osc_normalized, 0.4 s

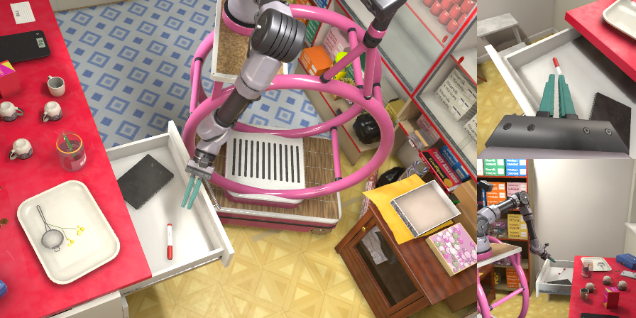R 357 542 122, 22 73 -64, 97 -25 4, 7. Camera 403 1219 1442, -13 -54 -83, -98 -3 17

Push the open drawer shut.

[-0.352, -0.423, -0.011, 0.123, 0.062, -0.451, 0.79]
